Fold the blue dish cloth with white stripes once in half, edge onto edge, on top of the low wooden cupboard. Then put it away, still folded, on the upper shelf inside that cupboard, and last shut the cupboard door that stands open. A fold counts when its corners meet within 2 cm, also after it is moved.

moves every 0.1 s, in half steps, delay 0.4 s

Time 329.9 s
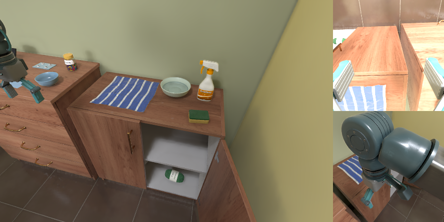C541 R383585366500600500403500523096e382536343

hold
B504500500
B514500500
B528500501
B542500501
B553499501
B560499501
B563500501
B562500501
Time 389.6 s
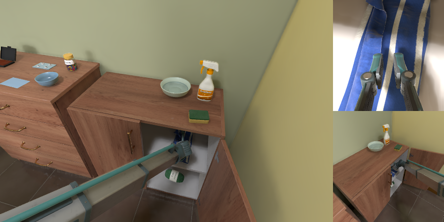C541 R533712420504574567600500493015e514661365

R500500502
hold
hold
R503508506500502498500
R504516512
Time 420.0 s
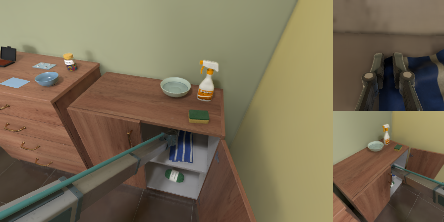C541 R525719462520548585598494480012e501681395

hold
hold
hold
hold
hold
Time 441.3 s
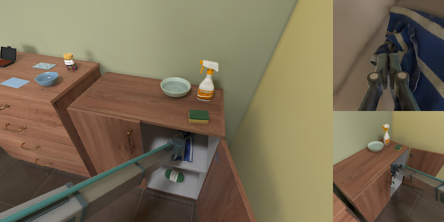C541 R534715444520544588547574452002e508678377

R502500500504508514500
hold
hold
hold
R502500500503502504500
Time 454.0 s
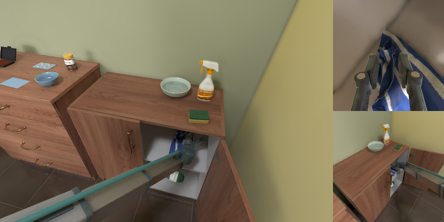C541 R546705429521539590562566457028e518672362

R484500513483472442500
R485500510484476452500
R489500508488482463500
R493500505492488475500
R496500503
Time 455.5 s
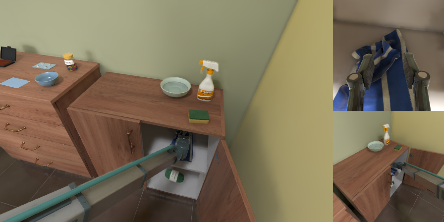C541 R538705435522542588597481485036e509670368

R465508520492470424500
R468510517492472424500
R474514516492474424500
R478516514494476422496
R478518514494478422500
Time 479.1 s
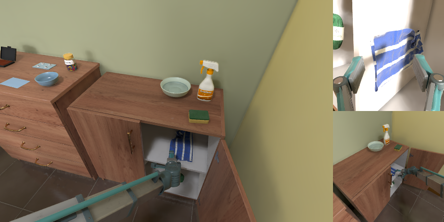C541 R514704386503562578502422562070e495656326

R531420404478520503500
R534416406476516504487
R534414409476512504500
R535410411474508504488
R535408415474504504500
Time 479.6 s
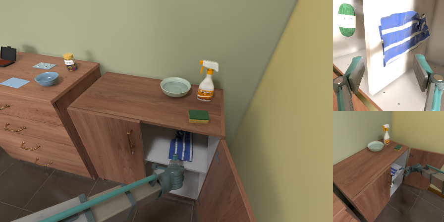C541 R519691369511571570512429570069e494639315

R533406418475502506486
R535406417473500506500
R533406418473500506485
R535406417473500506500
R534406420475500506486
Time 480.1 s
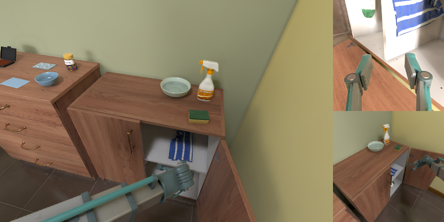C541 R526672350513583555519444581046e499616305

R536404419475500506500
R536404419473500506487
R538406419473500506500
R542408422473500506487
R557414428475500506500
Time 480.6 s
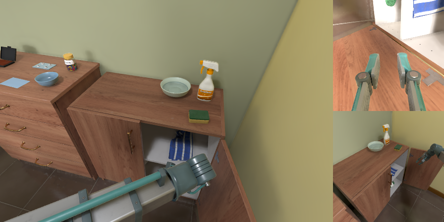C541 R533653333509592539521460589022e505599300

R575422439475500506500
R599442458477500506500
R616458476481498505500
R626474488483498505500
R627484496485500504500
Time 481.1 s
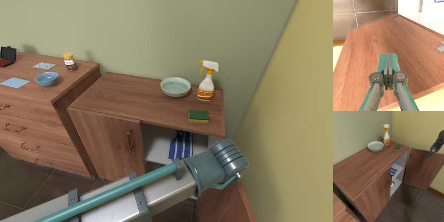C541 R542632316505598520523479595000e516578295

R617498500486500504500
R602516502490500502500
R569540501494500501500
R536560500
R512576498498500500500
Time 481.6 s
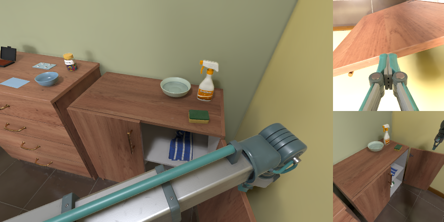C541 R566623310501600505523495597000e542569298

R502578498
R500566500
R498548500
R498528500
hold
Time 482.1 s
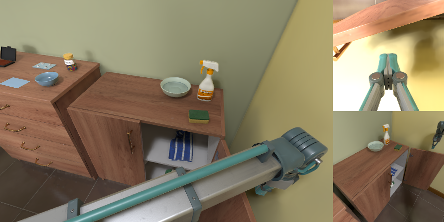C541 R580633310500600500523500597000e557580301

hold
hold
R488498500
R472498500
R453500499
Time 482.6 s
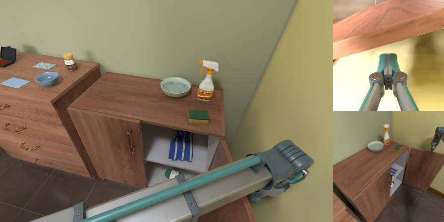C541 R580642310500600500523500597000e557585301

R439500500
R419500503
R396500510
R380500521
R373500530
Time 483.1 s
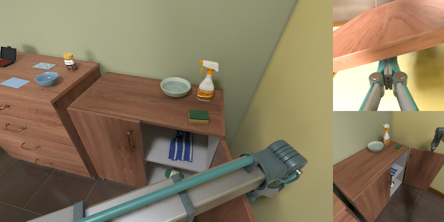C541 R575642310500600500523500597000e553585301

R375500542
R377500554
R383500567
R391500578
R401500589
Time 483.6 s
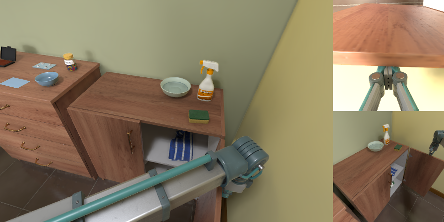C541 R549642314500600500523500597000e526585304

R410500599
R422500610
R431500616
R445500622
R457500624
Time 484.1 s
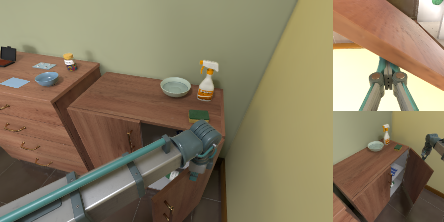C541 R527642329500600500523500597000e508585314

R472500618
R482500604
R491500584
R497500569
R501500557
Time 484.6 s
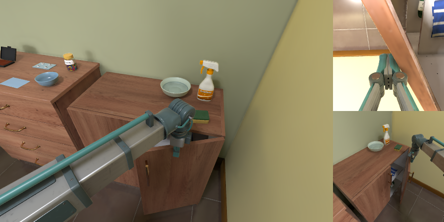C541 R514642355500600500523500597000e496585336

R503500546
R504500536
R502500528
R503500518
R501500508
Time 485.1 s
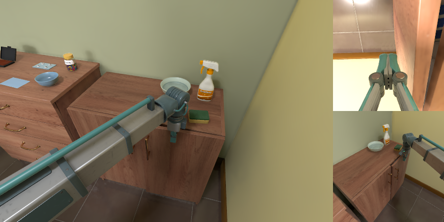C541 R512642372500600500523500597000e496585353

hold
hold
hold
hold
R500500498
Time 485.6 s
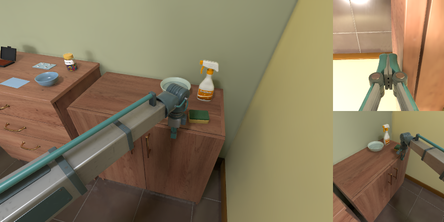C541 R513642377500600500523500597000e497585358

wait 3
R498496490
R495490479500500500510
R492482461500500500506
R488474449500500500518
R488464449
R489454455500500500534
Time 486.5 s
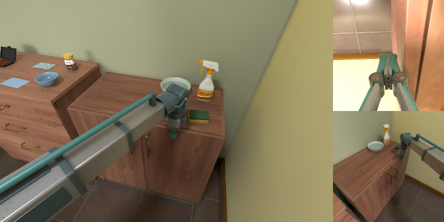C541 R513642376500600500523500597000e496585358

R491448467
R494446475500500500540
R495448481500500500532
R495448483500500500536
R495448483
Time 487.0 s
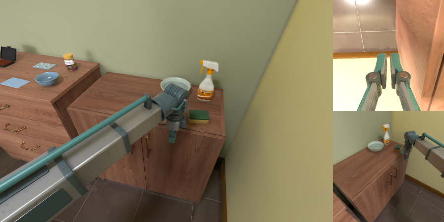C541 R510634366500600500523500597015e493578347

R495448483500500500517
R497456484
R498466488
R499480494
hold
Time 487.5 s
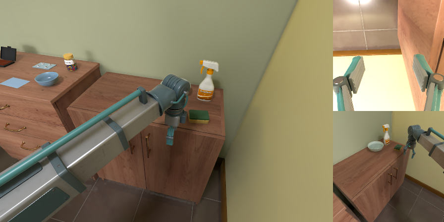C541 R509623362500600500523500597071e492570344

R500498500
hold
hold
hold
hold
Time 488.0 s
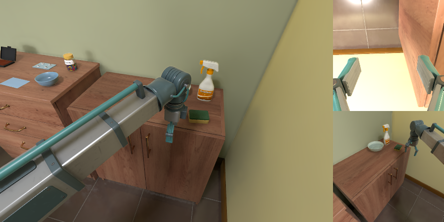C541 R509617360500600500523500597080e492564342

hold
hold
hold
hold
hold
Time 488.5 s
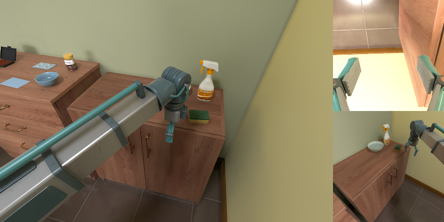C541 R509617360500600500523500597080e492564342

hold
hold
hold
hold
hold
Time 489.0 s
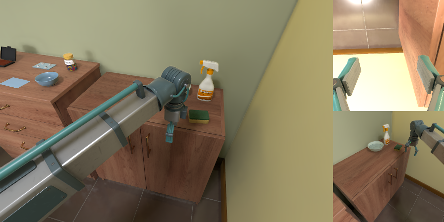C541 R509617360500600500523500597080e492564342

done
